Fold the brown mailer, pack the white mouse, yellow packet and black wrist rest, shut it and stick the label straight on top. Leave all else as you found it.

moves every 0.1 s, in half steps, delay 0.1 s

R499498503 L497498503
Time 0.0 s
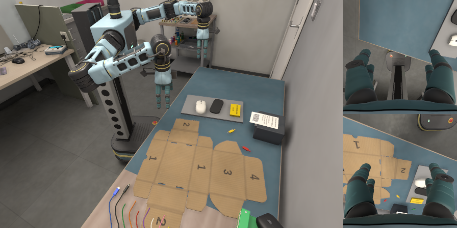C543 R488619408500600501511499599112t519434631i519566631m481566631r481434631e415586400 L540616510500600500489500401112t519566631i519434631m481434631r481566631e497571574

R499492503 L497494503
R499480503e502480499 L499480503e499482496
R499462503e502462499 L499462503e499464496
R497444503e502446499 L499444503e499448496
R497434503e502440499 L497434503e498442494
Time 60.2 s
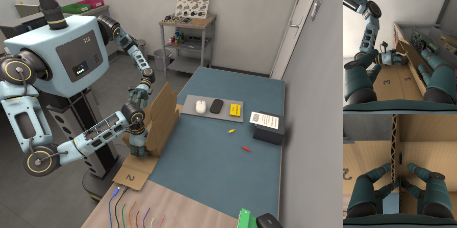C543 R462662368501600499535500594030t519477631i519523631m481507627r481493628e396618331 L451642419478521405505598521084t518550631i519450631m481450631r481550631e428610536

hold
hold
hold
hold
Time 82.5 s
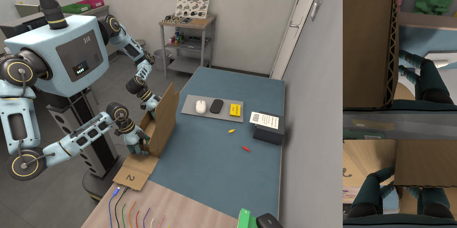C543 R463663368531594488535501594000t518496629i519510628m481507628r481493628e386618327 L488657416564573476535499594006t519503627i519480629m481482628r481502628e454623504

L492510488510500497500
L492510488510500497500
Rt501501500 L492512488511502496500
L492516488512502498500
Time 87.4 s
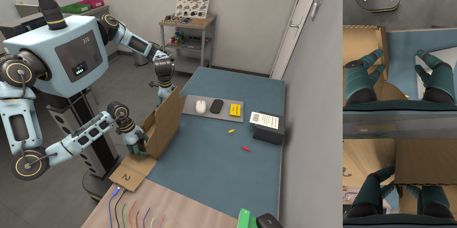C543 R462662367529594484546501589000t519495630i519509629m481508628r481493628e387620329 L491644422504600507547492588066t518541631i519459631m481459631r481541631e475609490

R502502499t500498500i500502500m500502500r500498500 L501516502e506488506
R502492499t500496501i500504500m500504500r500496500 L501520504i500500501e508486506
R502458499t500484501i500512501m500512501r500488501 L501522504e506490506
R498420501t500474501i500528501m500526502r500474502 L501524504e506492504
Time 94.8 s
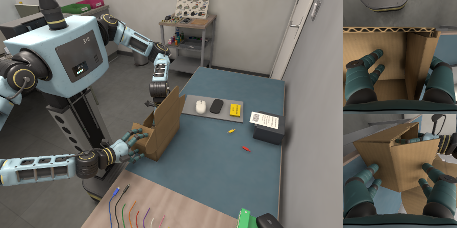C543 R462647365565539565527408529086t518450631i519552631m481550631r481450631e358597314 L484663409503600506547493588065t518541631i519459631m481458631r481541631e479604482

R495500491508544491500 Lm500501500
R495500491508544491500i500498500
R496498495505536496500t501501500i500498500 Lm500502501
R503498501499520504500i500498500
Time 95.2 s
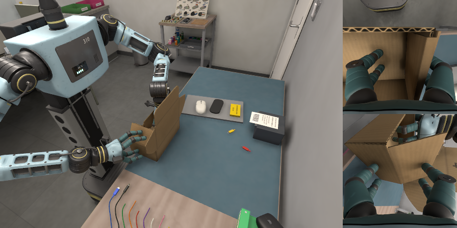C543 R461647363581533548528406517085t518450631i519551631m481550631r481450631e350598317 L484663409503600506547493588065t518541631i519459631m481458631r481541631e479604482

R508500512496502512500i500498500 Li500490500
R511500513493492517500
R510502511491490518500 Lm500502500
R508504506491492518500 L500512506
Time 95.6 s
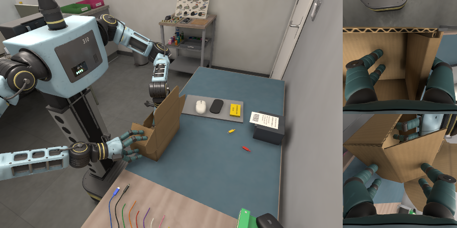C543 R462647364580539545534408519084t518449631i519549631m481550631r481450631e354592312 L484663408504600506547493588066t518541631i519459631m481460631r481541631e479604482

R508502506492494515500
R508502504494494515500t501502501 Lm500501500
R505504503496486512500t501502501i500501500
R503502503498472507500t501503501 Li500492500
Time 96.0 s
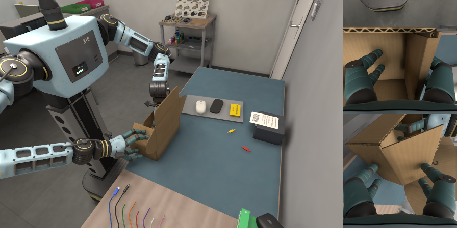C543 R463647365575548546540412525084t518449631i519549631m481550631r481450631e365582307 L484663409503600506547493588067t518541631i519458631m481458631r481541631e479604482

R502502506499462503500 Li500493500
R501502508502456499500 Lm500502501
R501500510502454499500i500499500
R501500510501454497500t501500500
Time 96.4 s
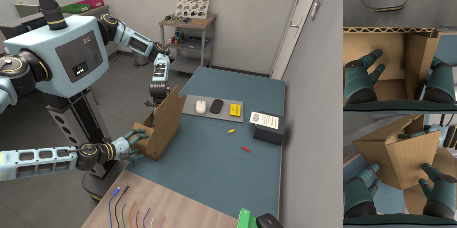C543 R463648365563549560536413533084t519451632i519551631m481550631r481450631e370579306 L484663409503600506547493588067t518541631i519457631m481458631r481541631e479604482

R501500510501454497500 Li500494501m500503501
R499500511501454497500
R501500508502466499500t500499500i500498501
R502500506500480500500t499499499i500497501 Li500495501
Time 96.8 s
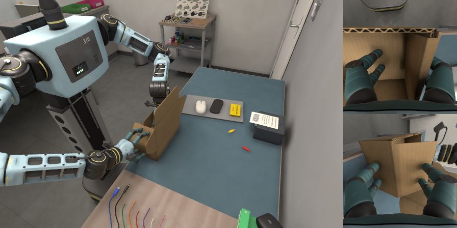C543 R463647367546547575525412540084t520451632i519551631m481550631r481450631e375580306 L484663409503600506547494588067t518541631i519458631m481459631r481541631e479604482

hold
R499500504 Li500495500
Rm500501500
hold
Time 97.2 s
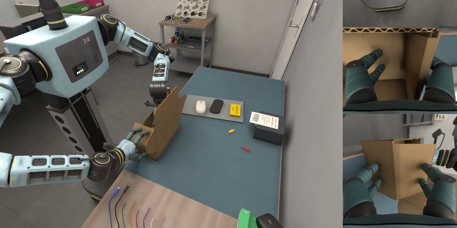C543 R463647367542547578523412541084t519450631i519550631m481550631r481450631e378581306 L484663409503600506547494588067t518541631i519458631m481459631r481541631e479604482

R501500502500504500500
R499500498500518500500 Li500496500
R500500494499534498500
R499500492499544498500
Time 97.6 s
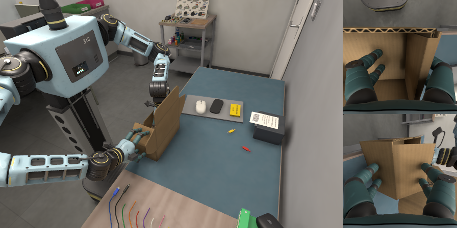C543 R463647367546547576525411539083t519450631i519550631m481550631r481450631e377581306 L484663409503600505547494588067t518541631i519458631m481459631r481541631e479604482

R499500492499548498500
R499500492502550499500 Lm500503500
R499500492500550500500i500499500
R501500491499550503500 Li500497501
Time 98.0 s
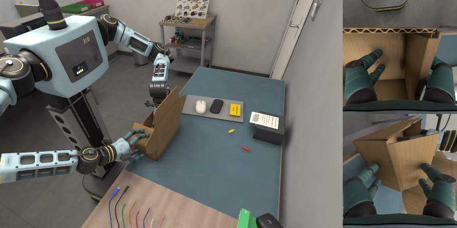C543 R463647365565545561533411531084t519450631i519550631m481550631r481450631e370581306 L484663409504600505547494588067t518541631i519458631m481459631r481541631e479604482

R502500493496548506500t500500501
R505500496492542513500
R508502499490534520500 Lm500502500
R507504502491522518500i500499500
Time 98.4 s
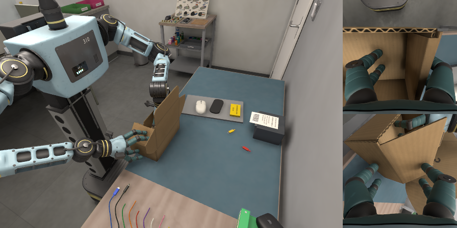C543 R464647363577550540544413523084t519450631i519550631m481550631r481450631e364583307 L484663409503600506547494588066t518541631i519458631m481459631r481541631e479604482

R503504503
hold
Ri500498500
R501500502 Li500498501
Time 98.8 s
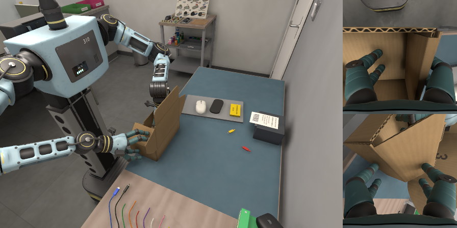C543 R464648363576556534551417522085t519450631i519551631m481550631r481450631e367582306 L484663409503600506547494588067t518541631i519458631m481459631r481541631e479604482

hold
Re495510504
Re487518506
Re482526510
Ri500497500e477530512
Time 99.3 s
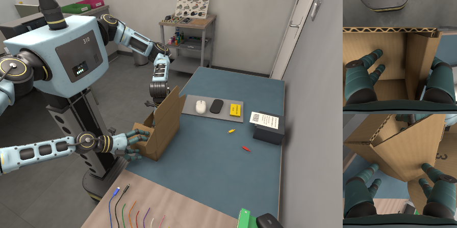C543 R464648363576556534551417522084t519450631i519550631m481550631r481450631e366583307 L484663409503600506547494588067t518541631i519458631m481459631r481541631e479604482

Re477532514
Re477532514 Li500499501
Re476534516
Rt500500499i500497501e475538521 Lm500502501
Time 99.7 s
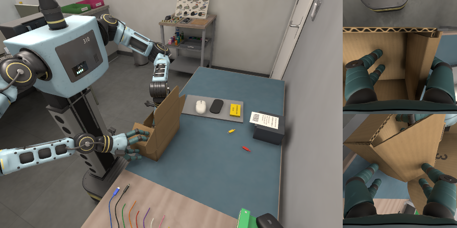C543 R464648363576556534551417522084t519450631i519550630m481550631r481450631e362588309 L484663409503600506547494588066t518541631i519458631m481459631r481541631e479604482

Re473544526
Re470550531
R503500501e466556537
Re463566548
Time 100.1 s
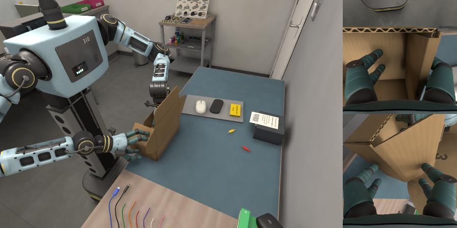C543 R464648363576556534551417522084t519450631i519550631m481550631r481450631e358594312 L484663408503600506547494588066t518541631i519459631m481459631r481541631e479604482

R502500499i500498501e464564552
Rt500500501
Li500499500
Lm500501500
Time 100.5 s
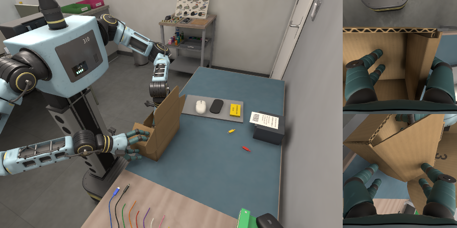C543 R464648363576556534551417522084t519450631i519550631m481550631r481450631e352603319 L484663408503600505547494588066t518541631i519458631m481459631r481541631e479604482

hold
Ri500498500
Li500500501
R499500504500496500500
R501502508499482498500
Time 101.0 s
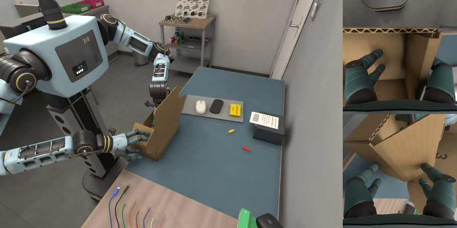C543 R464648363576556534551417522084t519450631i519550631m481550631r481450631e352604320 L484663408503600505547494588066t518541631i519458631m481459631r481541631e479604482

R501502510501468497500
R501502508503458497500
R501502504503456497500
R501500504504456494500t500501499 Li500500501
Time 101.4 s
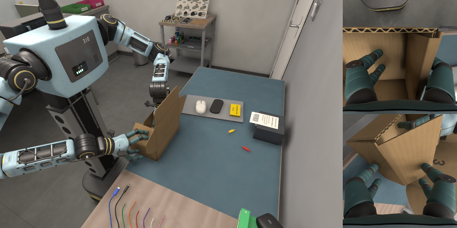C543 R464648365571554545546416529084t518450631i519550631m481550631r481450631e356598314 L484663408503600506547494588066t518541631i519459631m481460631r481541631e479604482

R501496508504454494500i500498500
R499496511506452494500
R499494511506452494500
R499496511506452494500 Lm500500501
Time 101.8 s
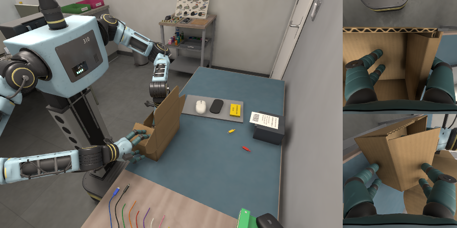C543 R464648365558551563536414537083t519451631i519550631m481550631r481450631e361599314 L484663408503600506547494588066t518541631i519459631m481459631r481541631e479604482

R499496511504456494500
R500498506503470495500i500499500
hold
Li500501501
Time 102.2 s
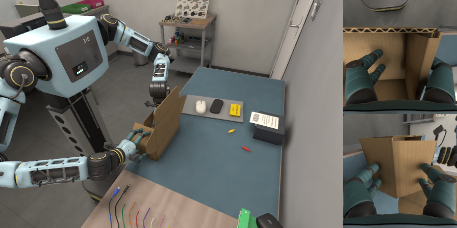C543 R464647367542547578523412541082t519451630i519549631m481550631r481450631e366605316 L484663408503600505547494588066t518541631i519458631m481459631r481541631e479604482

hold
R499500504i500500501m500499500
Rt500504500i500497500m500497500r500503500
R502504506489504504500t500507500i500495500m500495500r500505500
R505508509475510506500t500507501m500494500r500505500 Lm500499500
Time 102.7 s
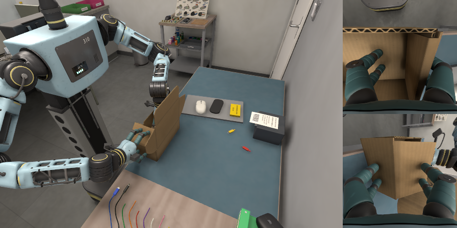C543 R464647367541547579521412541082t519451630i519549631m481550631r481450631e367605316 L484663408503600505547494588066t518541631i519459631m481459631r481541631e479604482

R506512511463514508500t500507500i500495500m500494500r500505500
R508512510458518507500t500501500i500495500m500494500r500505500
R509512508456518506500i500494500m500494500r500505500
R511512507457518504500m500494500r500505500
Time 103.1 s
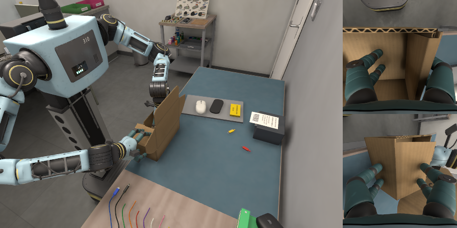C543 R464649368543561566528421554073t519458631i519547631m481545631r481456631e367602314 L484663408503600506547494588066t518541631i519459631m481459631r481541631e479604482

R510512505456518502500i500499500m500494500r500505500 Lm500499500
R509512503456518502500m500495500r500505500
R509510501455518498500m500495500r500505500 Li500502500
R509508501456518495500m500495500r500505500
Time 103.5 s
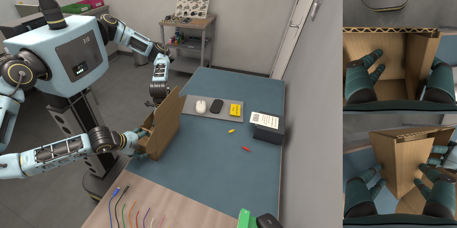C543 R466652368547576545536437569073t519457631i519545631m481538631r481461631e370601314 L484663409503600506547494588066t518541631i519458631m481459631r481541631e479604482

R508508499458516493500m500495500r500505500
R508508499460516492500m500495500r500505500
R508510498461514490500m500495500r500505500 Li500502501
R506508498461512490500m500495500r500505500
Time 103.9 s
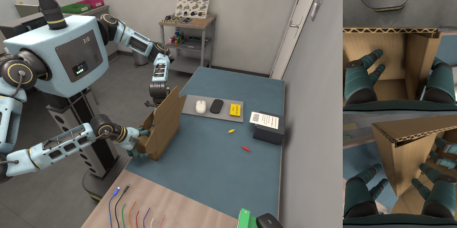C543 R467654368553582521541454579074t519457631i519546630m481533631r481466631e373606316 L484663409503600506547494588066t518541631i519458631m481459631r481541631e479604482

R505508496461512490500m500495500r500505500
R505508496463510491500m500501500r500505500
R505508496466508492500m500501500r500505500 Li500503501
R503508497466506492500r500505500
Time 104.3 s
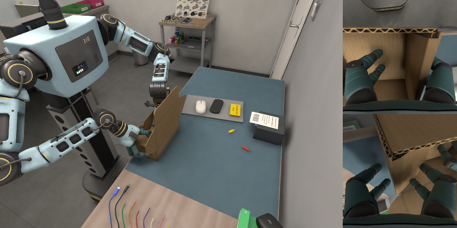C543 R468655367558581500544469584074t519457631i519547630m481530631r481472631e375611320 L484663409503600506547494588067t518541631i519458631m481459631r481541631e479604482

R503506497468506492500r500505500
R503506497470506493500r500505500
R501506497473504496500r500505500
R501506496479502499500r500505500
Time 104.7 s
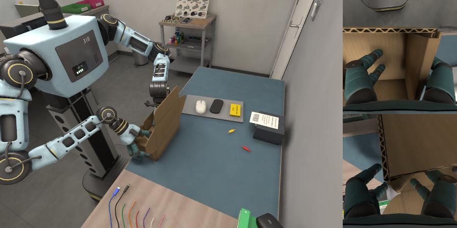C543 R468656365562577483545483587075t519457631i519547630m481531631r481477631e378615324 L484663409503600506547494588067t518541631i519458631m481459631r481541631e479604482

R499504496481502500500r500505500
R498504494484502501500r500505500 Li500504502
R499504496484500503500r500505500 Lm500499501
R499502496484500503500r500505500
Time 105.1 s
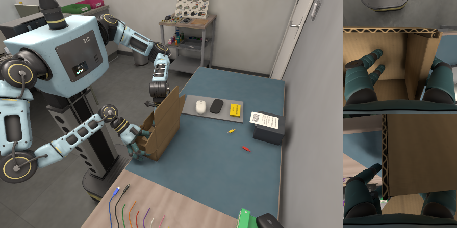C543 R468657365562574474546493588075t519457631i519548630m481531631r481483631e380617326 L484663409503600506547494588067t518541631i519458631m481459631r481541631e479604482

R501502496489500504500t500502501i500497501m500499500r500501500 Li500504501
R503504497t500512500i500482500m500485497r500513494
Rt500521498i500468497m500472492r500525487
Rt500524495i500461493m500467487r500530482 Lm500499500
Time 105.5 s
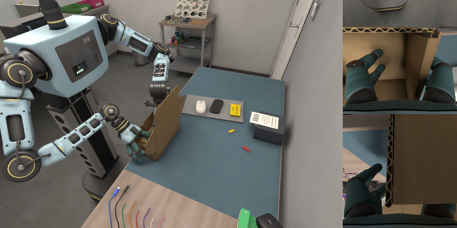C543 R468657364561573469546499589070t519460631i519546631m481528631r481486631e381618327 L484663409503600505547494588066t518541631i519458632m481459631r481541631e479604482

Rt500516496
Rt500515495i500474490m500471486r500534481 Li500504500
Rt500509498i500476491m500473487r500535481 Lm500498500
hold
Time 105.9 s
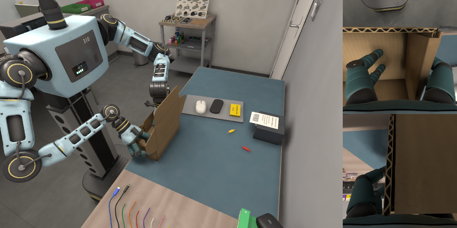C543 R468657363560573468547499588021t519484626i519521629m481515628r481489629e381618327 L484663408503600505547494588066t518541631i519459631m481460631r481541631e479604482

Rt500501500i500487495
Rm500478488 Lm500497500
R502498506 Lm500496500
R502496506 Li500503501
hold
Rr500532479 Li500502501m500495500
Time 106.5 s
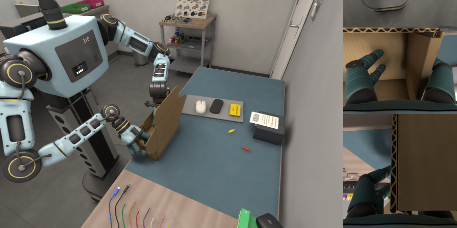C543 R468657363560573468547500588007t519489625i519512626m481512628r481492630e381618327 L484663408503600506547493588065t518541631i519460631m481460631r481541631e479604482

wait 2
R500502506496498501500
R500506506492498502500
R501510508489498506500 Lm500496501
R501512508489498506500 Lm500496501
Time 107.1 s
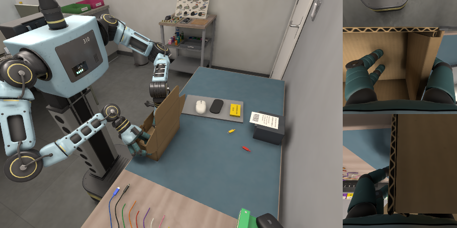C543 R468657363560573466548502588007t519489625i519512626m481511628r481492631e382619327 L484663408503600506547493588065t518541631i519460631m481459631r481541631e479604482

R502516508488496508500
R502518508490496508500 Li500502501
R502522508490496508500
R501524508
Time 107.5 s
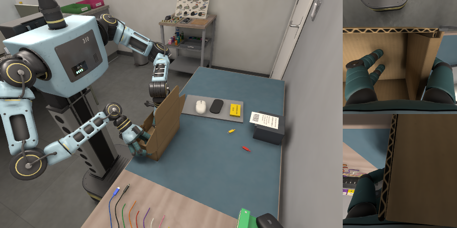C543 R469658363558572462548508588007t519489625i519512626m481510628r481491631e384620329 L484663409504600506547493588065t518541631i519459631m481459631r481541631e479604482

R500524506496496508500 Li500501501
R500524506
hold
Lm500497500
